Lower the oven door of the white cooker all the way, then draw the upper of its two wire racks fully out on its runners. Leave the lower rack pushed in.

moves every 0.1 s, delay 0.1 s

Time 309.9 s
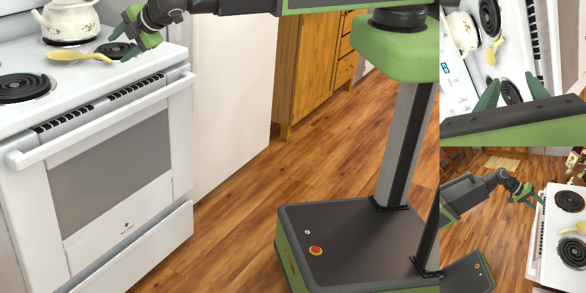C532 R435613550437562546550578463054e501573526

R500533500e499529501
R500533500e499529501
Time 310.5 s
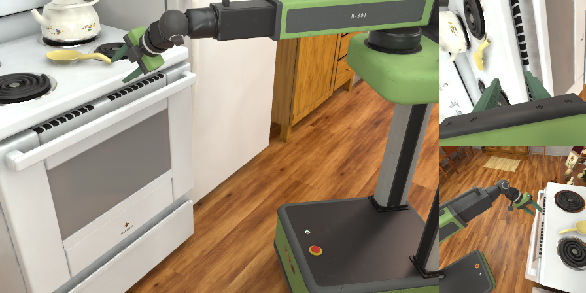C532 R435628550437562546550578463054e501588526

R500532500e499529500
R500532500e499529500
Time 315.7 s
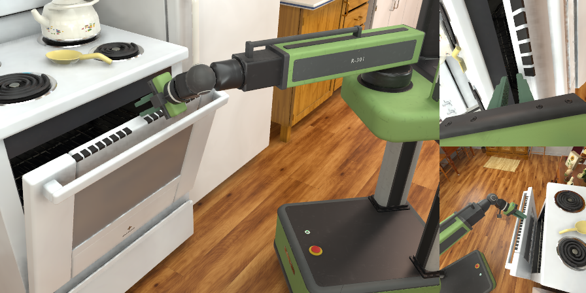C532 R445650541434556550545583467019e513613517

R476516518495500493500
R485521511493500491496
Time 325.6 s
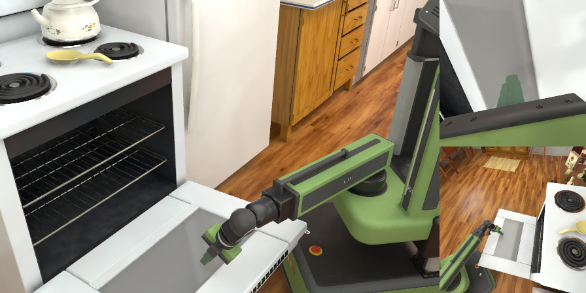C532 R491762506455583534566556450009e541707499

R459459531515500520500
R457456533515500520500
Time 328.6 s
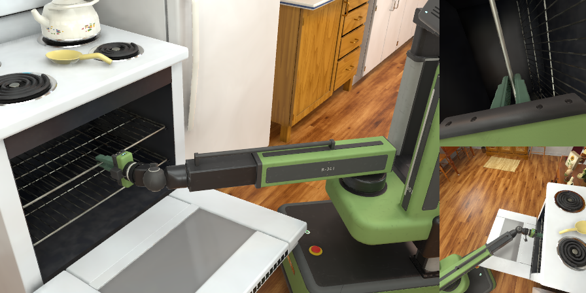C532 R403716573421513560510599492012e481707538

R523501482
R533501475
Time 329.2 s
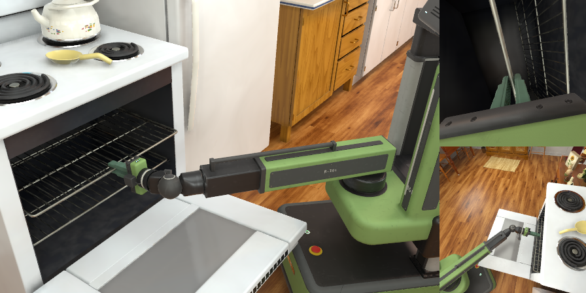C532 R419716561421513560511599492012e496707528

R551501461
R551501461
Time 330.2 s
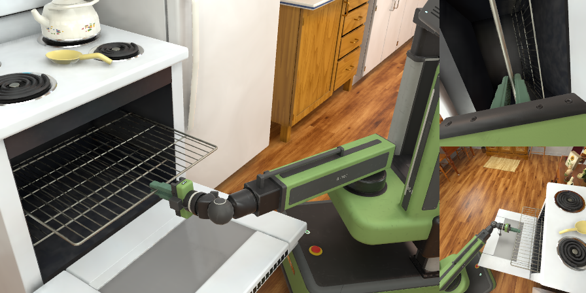C532 R455716534421513560511599492012e530707506

R518501485
R515501488
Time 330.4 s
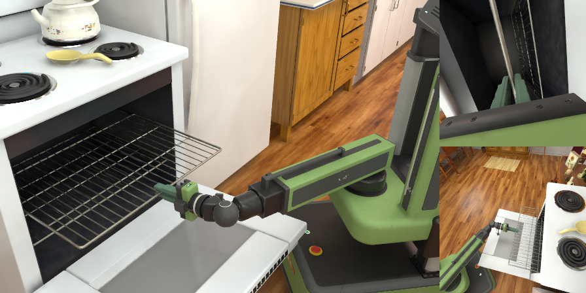C532 R459716531421513560511599492012e532707505

R510501492
hold
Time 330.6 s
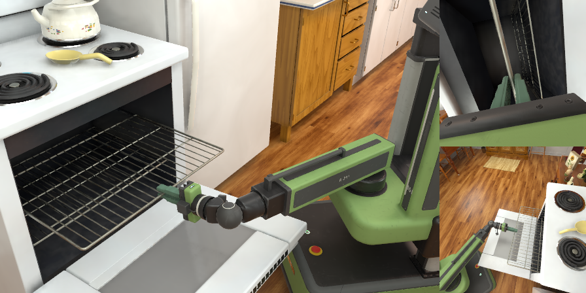C532 R460716530421513560511599492012e533707504

hold
hold
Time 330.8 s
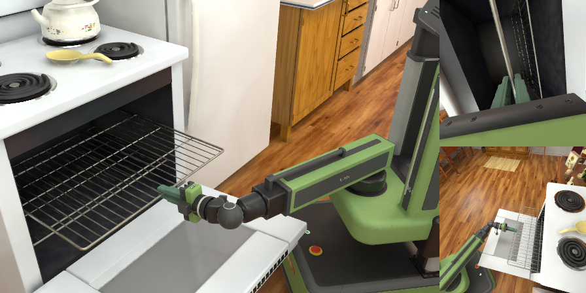C532 R460716530421513560511599492011e534707504

hold
R503502497
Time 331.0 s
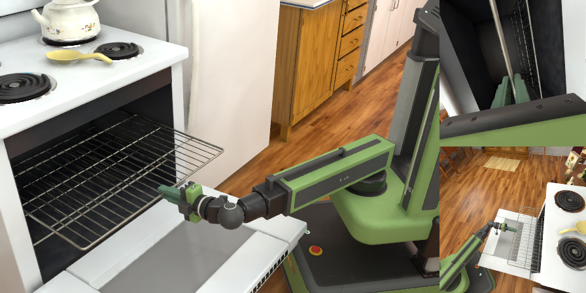C532 R460716530421513560511599492011e534707504

R505502495499499499540
R510502492499500499540
R518502486499500499540
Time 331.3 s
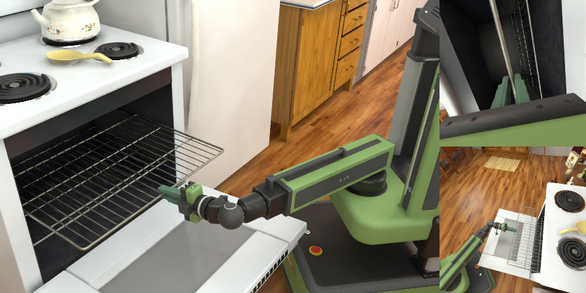C532 R461716529421513560511599492019e535707503

R525501481499500499540
R532501475500500500540
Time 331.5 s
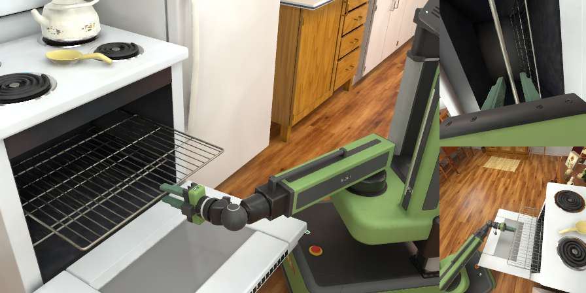C532 R464716527421514560511599492047e538707501

R537500472500500500540
R535501474500500500540
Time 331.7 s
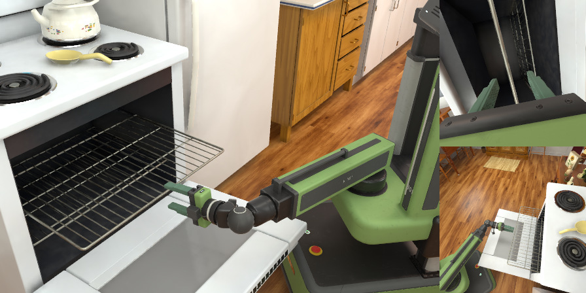C532 R470716523421514560511599492076e544707497

R528500479500500500527
R518500487
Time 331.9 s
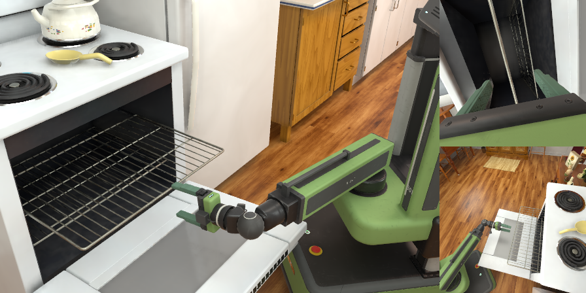C532 R476716518421514559511599492105e548707494

hold
R503500497
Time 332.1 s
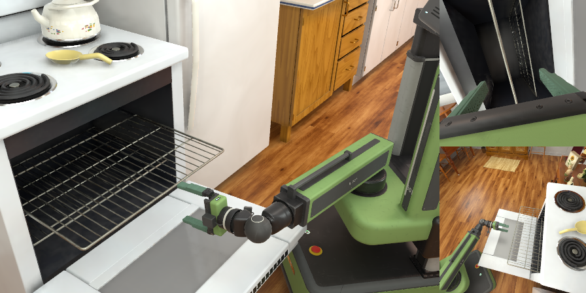C532 R479716516421514559511599492110e550707493

hold
hold
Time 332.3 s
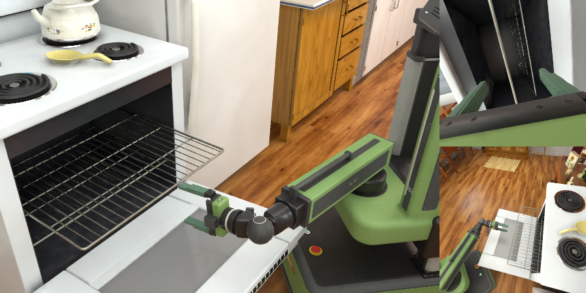C532 R479716516421514560511599492110e550707493

hold
hold
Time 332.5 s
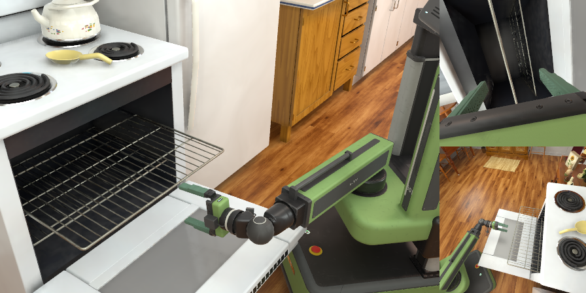C532 R479716515421514560511599492110e550707493

hold
hold
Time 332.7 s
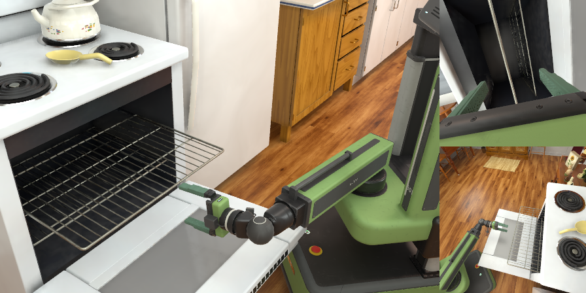C532 R479716515421514560511599492110e550707493

hold
hold
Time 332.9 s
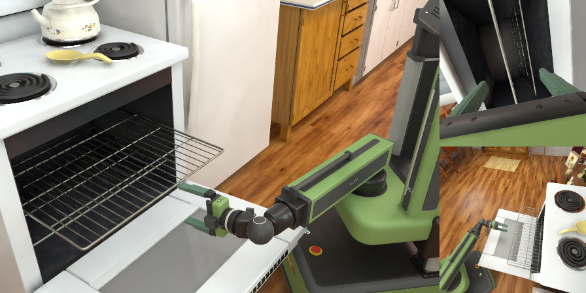C532 R479716515421514560511599492110e550707493

hold
hold
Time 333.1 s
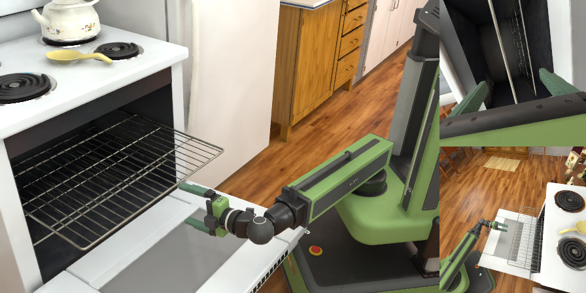C532 R479716515421514560511599492110e550707493

done
